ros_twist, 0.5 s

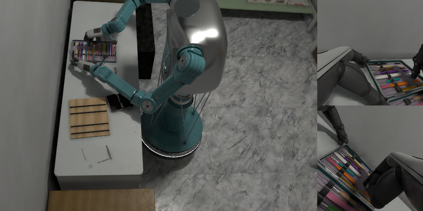R 555 -180 210, 28 -8 -96, 96 0 28, 0, tips 21 44 81, 17 48 125, 6 43 75. L 574 -62 200, 4 -82 -57, -100 1 -8, 96, tips 15 12 123, 21 -106 124, 4 -106 125. Base. Camera 435 1192 1598, -15 -56 -82, -99 7 13

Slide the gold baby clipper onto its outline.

right_twist: {linear: {x: -0.031, y: -0.023, z: -0.006}, angular: {x: 0.00, y: 0.00, z: 0.00}}
right_gripper: {position: 0.000}
right_thumb: {thumb_x: 0.000, thumb_y: 0.000, thumb_z: 0.000}
right_index: {index_x: 0.000, index_y: 0.000, index_z: 0.000}
right_middle: {middle_x: 0.000, middle_y: 0.000, middle_z: 0.000}
left_twist: {linear: {x: 0.000, y: 0.000, z: 0.000}, angular: {x: 0.00, y: 0.00, z: 0.00}}
left_gripper: {position: 0.096}
left_thumb: {thumb_x: 0.000, thumb_y: 0.000, thumb_z: 0.000}
left_index: {index_x: 0.000, index_y: 0.000, index_z: 0.000}
left_middle: {middle_x: 0.000, middle_y: 0.000, middle_z: 0.000}
cmd_vel: {linear: {x: 0.000, y: 0.000}, angular: {z: 0.000}}
